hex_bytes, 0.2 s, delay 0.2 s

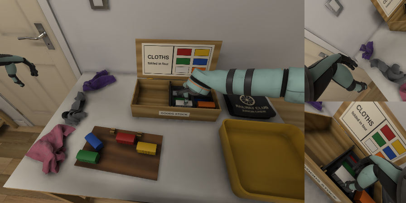R 143 464 449, 1 100 -1, 3 1 100, 36, tips 14 15 105, 18 63 105, 3 64 106. L -465 321 422, 0 100 0, -16 0 -99, 50, tips 13 -8 105, 18 -70 106, 4 -70 105. Base. Head 5 38. Camera 563, -1 73 68, 100 1 0

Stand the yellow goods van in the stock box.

8008008008008008008B780080080080080080080C7FF80180080080080080080061C800800800800800800800800800800800800800800
